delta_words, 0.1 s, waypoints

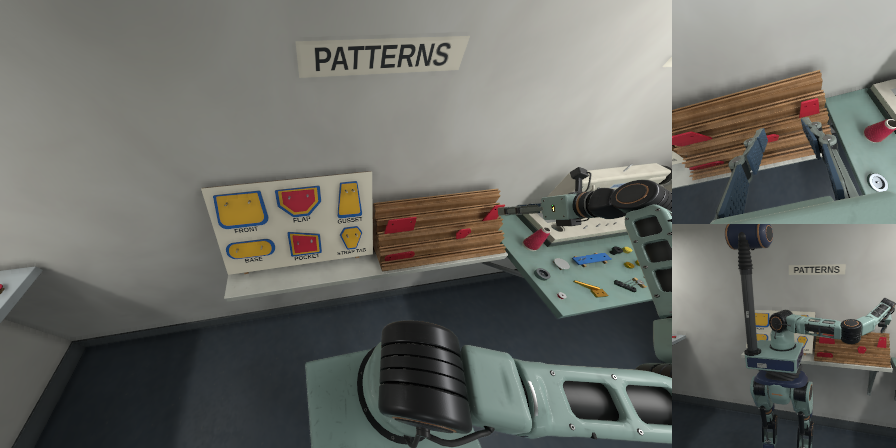R 578 507 520, -13 74 66, 98 1 19, 61. Base. Head -10 48. Camera 772, 0 74 67, 100 0 0

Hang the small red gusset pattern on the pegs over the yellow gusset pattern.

R right 39 down 24 away 27 tipnear 2 cw 1 tipright 1 B500500500 E501500
